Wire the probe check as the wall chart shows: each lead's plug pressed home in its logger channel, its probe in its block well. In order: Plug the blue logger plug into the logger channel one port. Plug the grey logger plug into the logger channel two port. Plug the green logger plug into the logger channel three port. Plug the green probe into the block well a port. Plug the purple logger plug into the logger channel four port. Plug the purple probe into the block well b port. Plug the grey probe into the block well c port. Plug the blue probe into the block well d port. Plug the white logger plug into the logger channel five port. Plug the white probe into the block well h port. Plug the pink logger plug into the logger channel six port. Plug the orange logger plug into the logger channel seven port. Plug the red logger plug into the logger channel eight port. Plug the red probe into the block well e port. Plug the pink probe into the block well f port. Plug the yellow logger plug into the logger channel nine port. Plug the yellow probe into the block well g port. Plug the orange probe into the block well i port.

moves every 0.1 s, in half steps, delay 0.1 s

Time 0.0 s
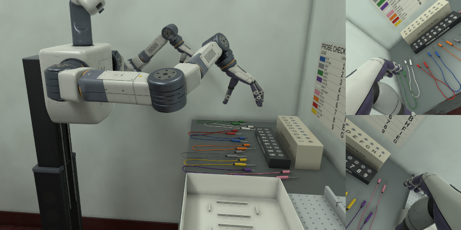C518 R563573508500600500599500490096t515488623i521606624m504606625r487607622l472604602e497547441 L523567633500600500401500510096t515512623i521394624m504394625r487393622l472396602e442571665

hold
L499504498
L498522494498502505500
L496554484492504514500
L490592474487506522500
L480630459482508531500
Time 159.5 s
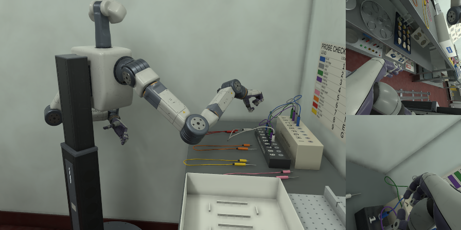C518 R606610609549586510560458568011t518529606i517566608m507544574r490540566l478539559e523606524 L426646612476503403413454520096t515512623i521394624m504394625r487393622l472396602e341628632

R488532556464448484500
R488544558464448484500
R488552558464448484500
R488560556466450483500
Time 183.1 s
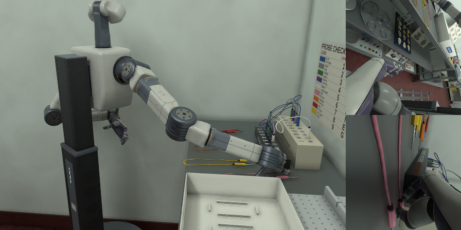C518 R614647514580558517479500598001t515537622i515562625m507544568r490540560l479540554e509592497 L426646612476503403413455520096t515512623i521394624m504394625r487393622l472396602e341628632

Rt501508498m500500497l500501498
Rm500500497r500501498
Rt501507498m500501498r500501499l500501499
Rr500501499l500501499
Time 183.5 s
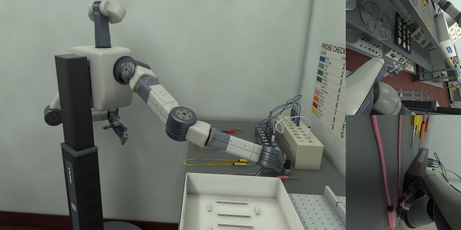C518 R614647515580558517479500598000t515538622i515562624m507544564r490541557l478541552e509592497 L426646612476503403413455520096t515512623i521394624m504394625r487393622l472396602e341628632

Rr500501499
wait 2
R500508496
R499500496
R497484497501502502500
R493466498503504501500
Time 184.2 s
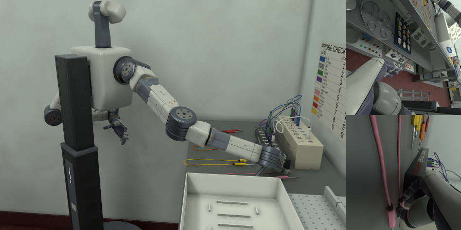C518 R614647514579559517479500598000t515538622i515562624m507545563r490542556l478542551e508591496 L426646612476503403413454520096t515512623i521394624m504394625r487393622l472396602e341628632

R484450504510510498500t501506498i502491498r499501499
R473446508516518498500t501503499i501496499
R464454512527530498500t500501500i500497500r500501500l501500501
R460460513535538497500m500500501r500500501
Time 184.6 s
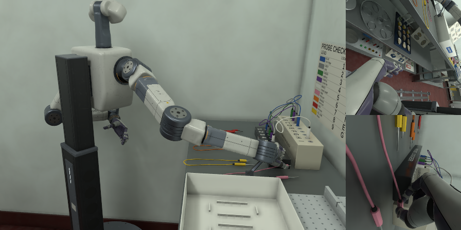C518 R611639515580558515486495599001t515537623i516561625m507545563r490543556l478542551e501589491 L426646612476503403413454520096t515512623i521394624m504394625r487393622l472396602e341628632

R456468513542544498500t500503499i500496499l501499501
R454472514545546500500i500497499
R455474516548546501500t501505499i501496499
R458476519549544504500t501504499
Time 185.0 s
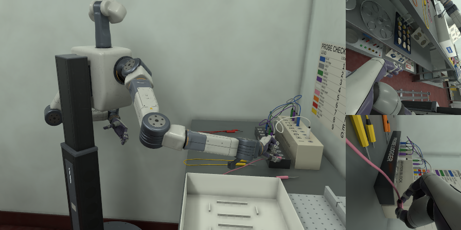C518 R603632517583555506513470594002t515536623i516561625m507545564r490543557l479541552e483594486 L426646612476504403413454520096t515512623i521394624m504394625r487393622l472396602e341628632

R466478524552542506500t500503499i500497499m500500501r500500501
R473482530552540507500t500504499i500496499l500500501
R480486538553540509500
R487486544552538512500t501505499i501495499
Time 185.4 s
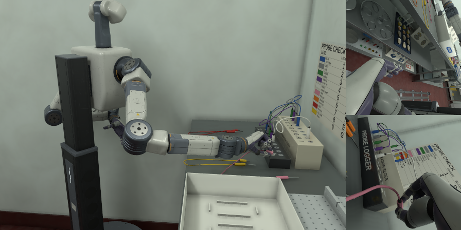C518 R596628521582557501539442572002t515536623i516561625m507545564r490542558l479541552e469601487 L426646612476504403413454520096t515512623i521394624m504394625r487393622l472396602e341628632

R491486549553538514500
R493486548553536514500t501506498i501494498r500500499l500500499
R493488548553536516500t501505499i501495499m499500499
R495488547552534518500t501506498i501494498
